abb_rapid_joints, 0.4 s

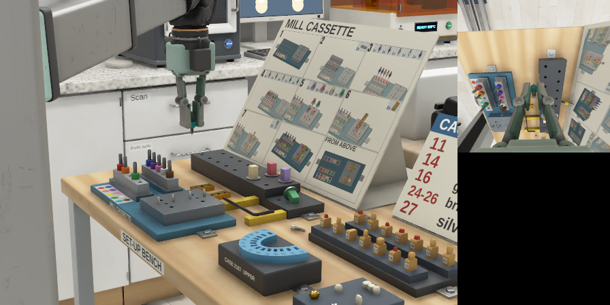R joints 47 94 206 204 0 -94 -46, 646 -630 105, 0 0 -100, -1 -100 0, 12. Torso joints 626. Camera -529 -24 390, 84 -49 -25, -50 -86 -1
MoveAbsJ [46.6,94.4,205.7,203.5,0.0,-94.3,-46.2], vmax, fine, tool0;
g_MoveTo 11.8;
Set_torso [625.5];

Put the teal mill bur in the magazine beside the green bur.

MoveAbsJ [45.3,95.7,149.0,146.9,0.0,-95.6,-44.9], vmax, fine, tool0;
g_MoveTo 8.1;
